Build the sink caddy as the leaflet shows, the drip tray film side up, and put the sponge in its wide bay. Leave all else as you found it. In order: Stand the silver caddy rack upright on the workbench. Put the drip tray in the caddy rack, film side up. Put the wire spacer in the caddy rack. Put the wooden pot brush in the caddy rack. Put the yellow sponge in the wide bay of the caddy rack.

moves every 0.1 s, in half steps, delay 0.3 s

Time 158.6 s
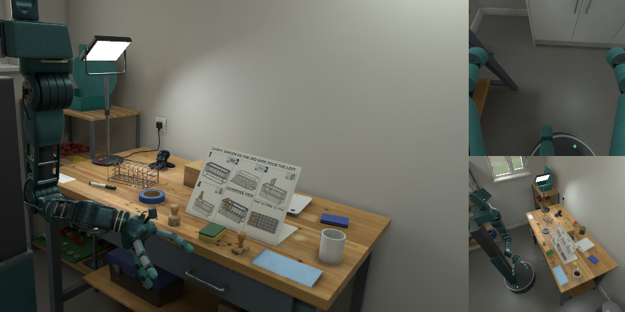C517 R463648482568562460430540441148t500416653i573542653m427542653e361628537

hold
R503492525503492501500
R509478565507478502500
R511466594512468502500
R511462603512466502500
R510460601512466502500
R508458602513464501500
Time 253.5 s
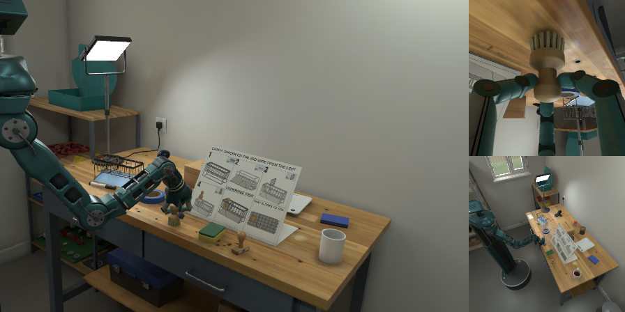C517 R454659604482577562406468513028t500479652i520512652m481511652e398638536

R500460500t500516493
R500492500i480488490
Rm518490490
hold
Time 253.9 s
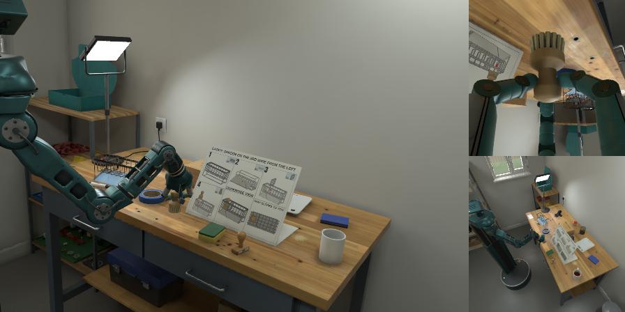C517 R454645604483577562406468513028t500479652i520512652m481511652e403634539

R502484523500504500500
R506460560500508500500
R508440587500512500500
R510436595499516498500
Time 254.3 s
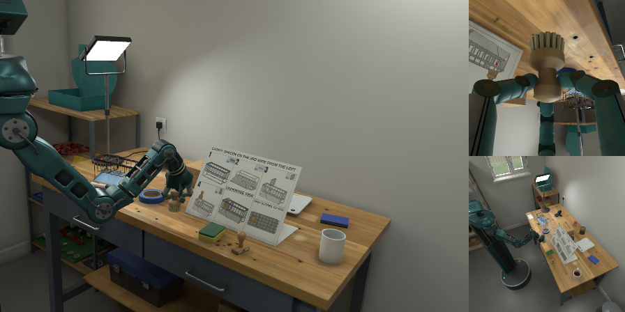C517 R454645604482577562406468513028t500479652i520512652m481511651e403634539

R509434593499520498500
R507432590500524500500
R507428588500528500500
R507428588500530500500
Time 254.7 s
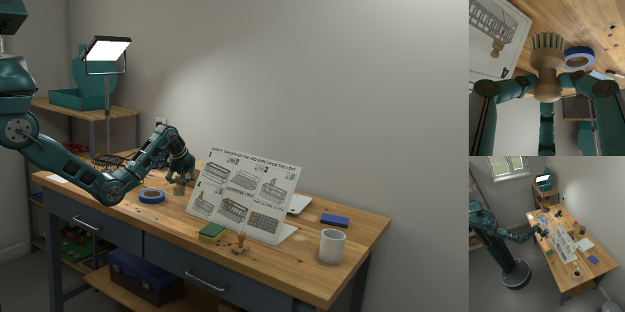C517 R456635619487577563408468521028t500479652i520511652m481511651e407624551

R505446567500524500500
R502474533
hold
R501498497501500497500
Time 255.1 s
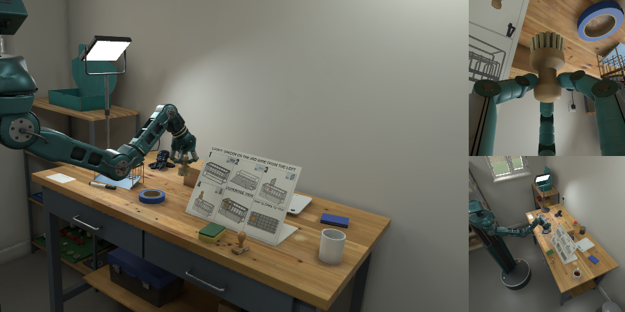C517 R458619639500577564414468539028t500479652i520511652m481511651e408609566

hold
hold
Ri481488489 B502500503
R500500500 B506500510
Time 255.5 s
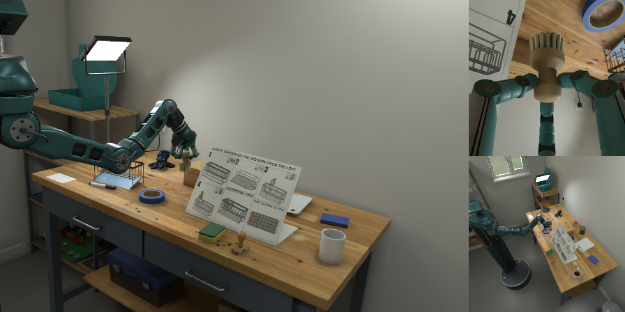C517 R458618641503577564415468542028t500479652i520511652m481511651e407604569

Ri481487489 B512500521
R502500499 B518500532
R503502501 B523501542
R501502504 B529501551
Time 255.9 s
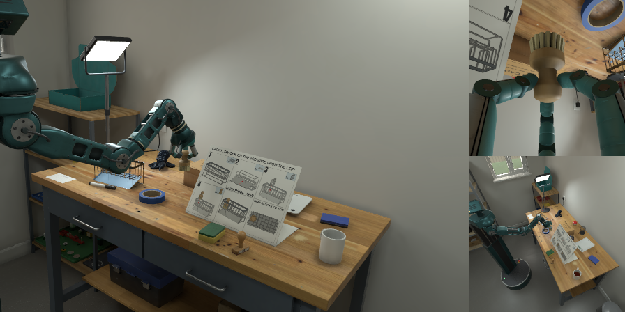C517 R457617643502577564414469540028t500479652i520511652m481511651e407604570

Ri481487489 B534502559
R499500503i481487489 B538502566
Ri481487489 B541503573
Ri481487489 B544503577
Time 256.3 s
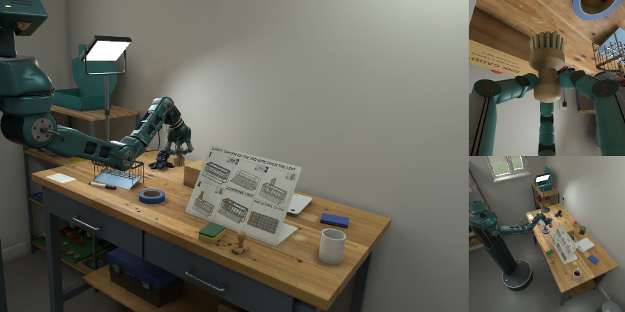C517 R449618658494577564410468529028t500479652i520511652m481511651e409604578

R498500501i481487489 B546503582
Ri481487489 B547504584
Ri481487489 B548504586
Ri481487489 B547504584
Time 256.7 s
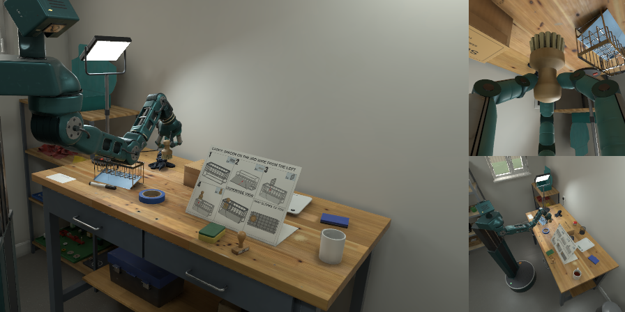C517 R432618680480577561406468509028t500479652i520511652m481511651e409604592

Ri481487489 B546504580
Ri481487489 B544504578
Ri481487489 B541503572
Ri481487489 B537503566
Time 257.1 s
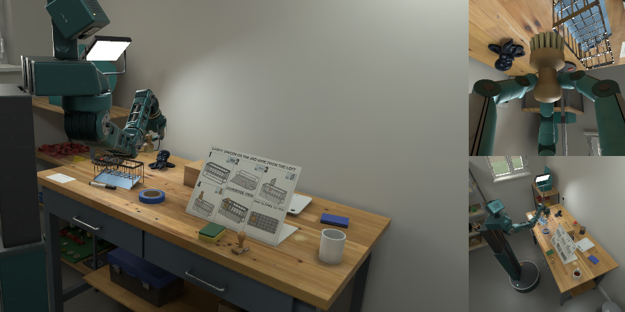C517 R410618698468577555406468489028t500479652i520511652m481511651e406604609

Ri481487489 B534502559
R499498498i481487489 B529502551
R502498499i481487489 B524502541
Ri481487489 B518501533
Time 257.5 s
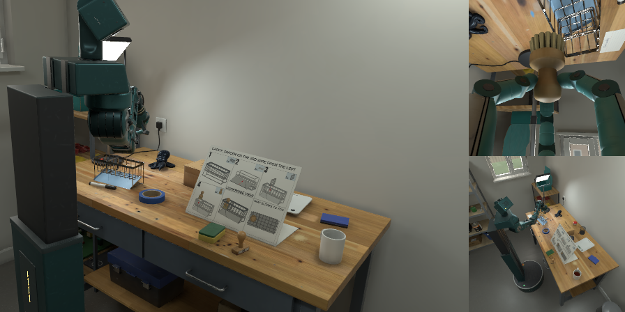C517 R382618712456577546411468467028t500479652i520511652m481511651e400604623

R501498497i481487489 B512501521
R501498497i481487489 B506501511
R503498497i481487489
Ri481487490
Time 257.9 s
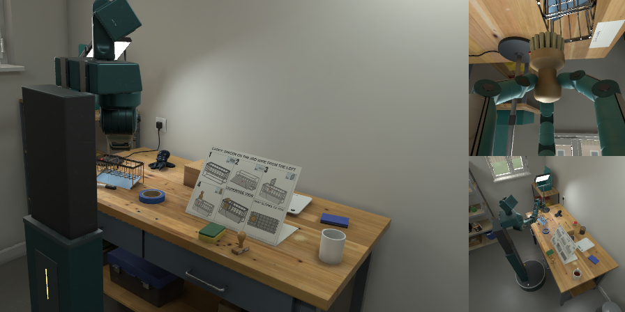C517 R369618717451577541415468458028t500479652i520511652m481511651e396604631

Ri481487490
Ri481487489
Ri481487489
Ri481487489
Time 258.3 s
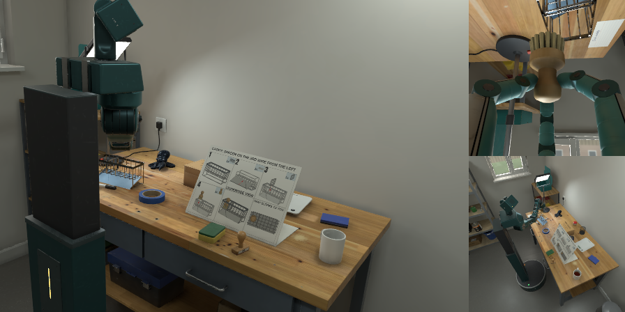C517 R368618717451577541415469457028t500479652i520511652m481511651e396604632

Ri481487489
Ri481487489
Ri481487489
Ri481487489
R493504498i481487489 B500500500
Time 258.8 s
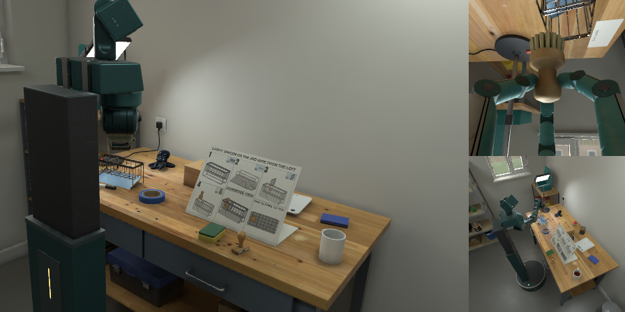C517 R368618717450577541416468457028t500479652i520511652m481511651e395604632

R474518495497496499500i481487489
R453532490497494497500i481486489
R444538490496496495500i481486489m518490491
R449536490i481486489m518490491
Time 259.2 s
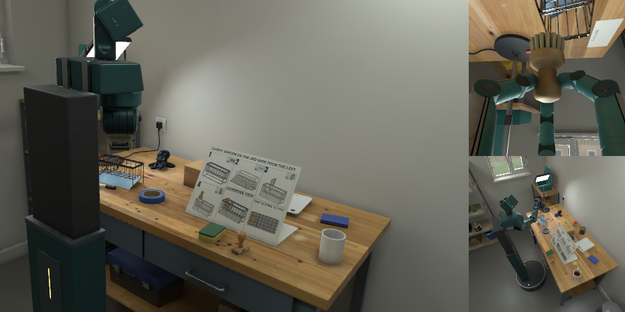C517 R367618716450577540416468456028t500479652i520511652m481511651e395605632

R472520494i481486489m518490490
R492506497i481486489m518490490
Ri481486489m518490490
R502500499i481486489m518490490
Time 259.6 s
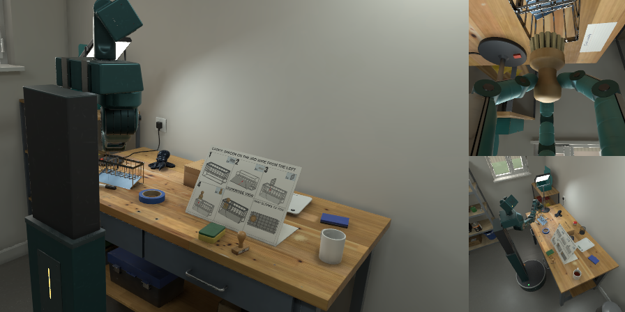C517 R356626714451579537416469455028t500479652i520511652m481511652e390605630

R500508500i481486489m518490491
R500532500i481486489m518490491
R502552499499500503500i481486489m518490490
R502562499i481486489m518490490
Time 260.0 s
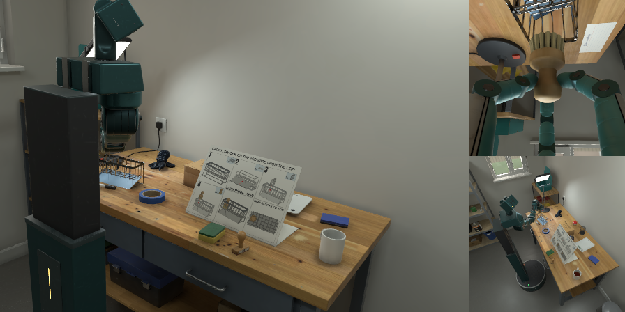C517 R356626714451579537416469455028t500479652i520511652m481511651e389606630

R502560499501500502500i481486489m518490490
R502556499i481486489m518491490
R501550497i481486489m518491491
R500540500i481486489m518491491
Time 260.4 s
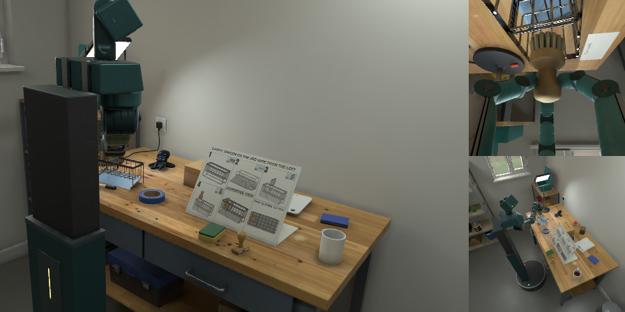C517 R356636714450579537416468455028t500479652i520511652m481511651e390610628

R500532500i481486489m518491491
R500518500i481486489m518491491
Rt501516493i481486489m518491491
Rt501516493i482486489m518491491
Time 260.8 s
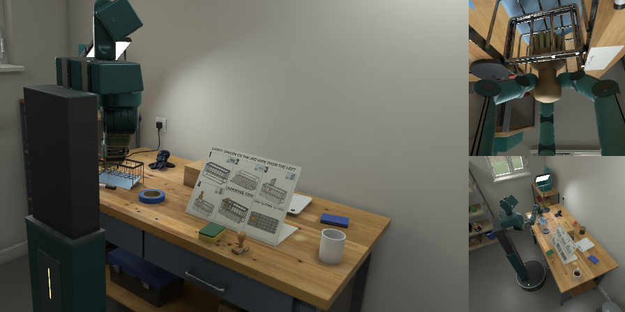C517 R356646714450578537417468455028t500479652i520511652m481511651e391614625

Rt501516493i482486489m518491491
Rt501516493i482486489m518491491
Rt501516493i482486490m518491491
Rt501516493i482486490m518491491
R499498498t501516493i482486490m518491491
Rt501516493i482486490m518491491
Rt501516493i482486489m518491491
Rt501516493i482486489m518491491
Rt501514494i483487491m517492492
Rt500506498i492494497m508496497
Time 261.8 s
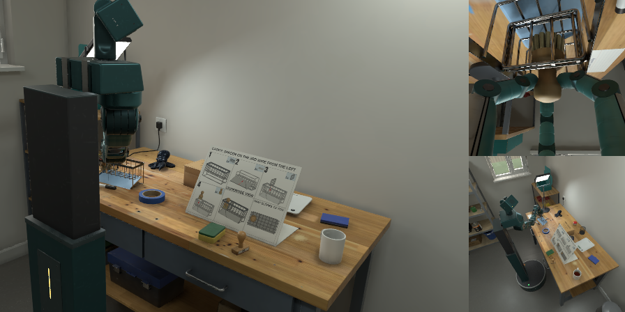C517 R356647714450578537416468455028t500479652i520511652m481511651e391615625

Rt500499500i500500501m499500500
Ri501500500
Rt500499499i501501499m499501499
Rt500499499i502501499m499501499
Rt500498500m498501500
Rt500499500i503502500
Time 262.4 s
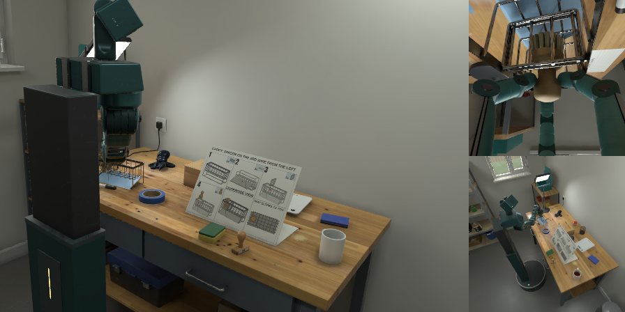C517 R356647714450578537416468455031t500476653i521512653m479512652e391615625

Rm500500501
hold
Ri503502501m501500500
hold
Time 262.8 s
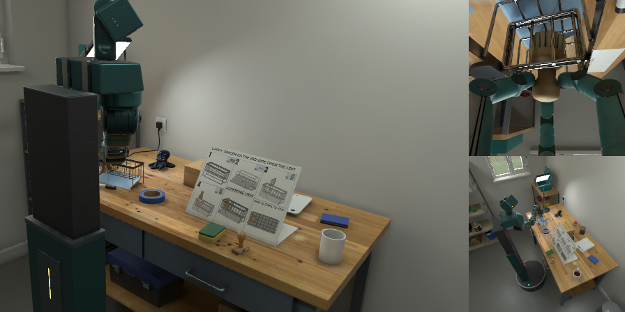C517 R356647714450578537416468455034t500474652i521512652m478513652e391615625

Ri504502501
hold
hold
R506482493
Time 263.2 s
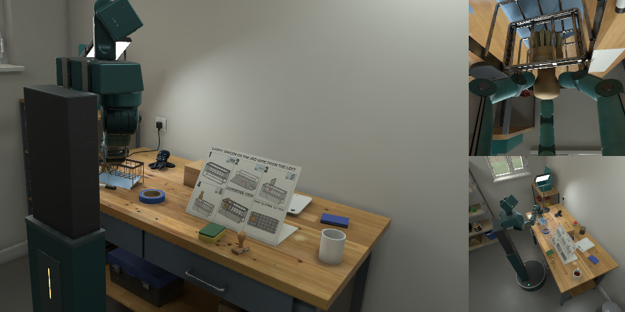C517 R356647714450578537416468455035t500474652i522513652m478513652e391615625

R513462489i504502501
R517444489i501501501
R517436489t500499500i498499500
R517426489m499501500
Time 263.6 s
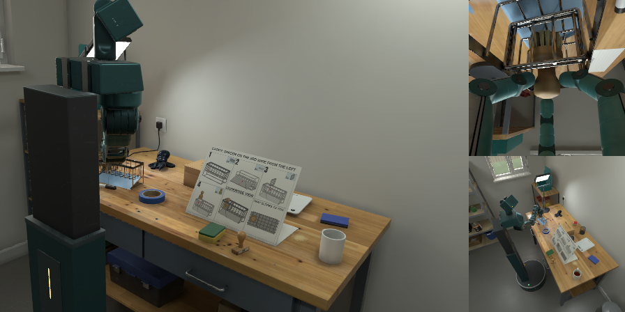C517 R357646714450578537416468455036t500474652i524514652m478512652e391615625

R515424490
R510448494t500499500m498501500
R503480497500500500500
hold
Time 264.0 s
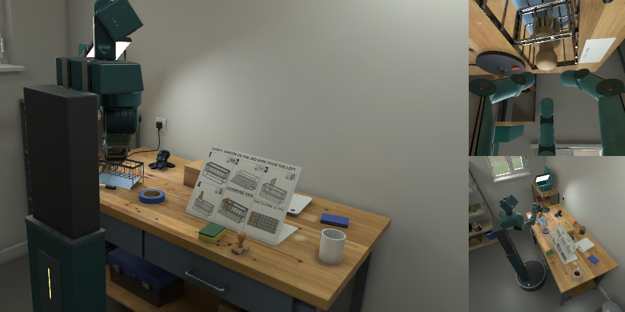C517 R360634711450578538416468455037t500474652i524514653m478513652e392614626

hold
hold
hold
R536504477504508488500t500494500i506503500m495503500
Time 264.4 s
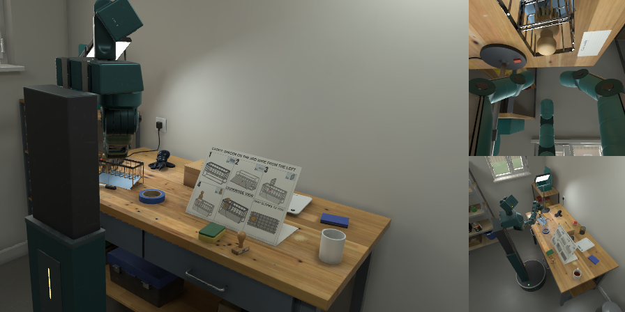C517 R361627710450578538416468455038t500473652i523514652m477514652e392612627

R573510452507514474500t500488500i510506500m490506500
R589514432506518467500t500484500i514508500m486508500
R588514429505518468500t500483500i516509500m484509500
R585516428503520471500t500483500i516509500m484509500
R585518428502520471500t500482500i517510500m484509500
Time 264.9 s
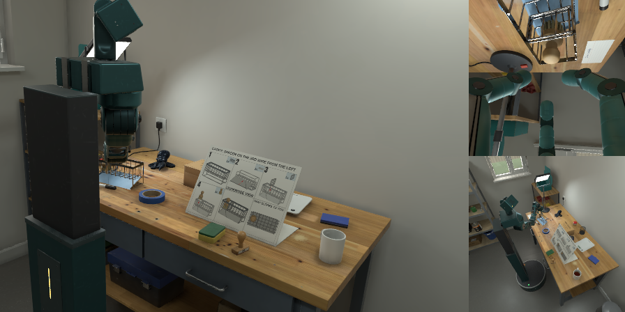C517 R368628706459581542412477459048t500467652i528516652m472516652e393617624

R584518424500518472500t500482500i516509500m484509500
R583520422498518473500t500483500i516509500m484509500
R582520420496518474500
R581518421495520476500
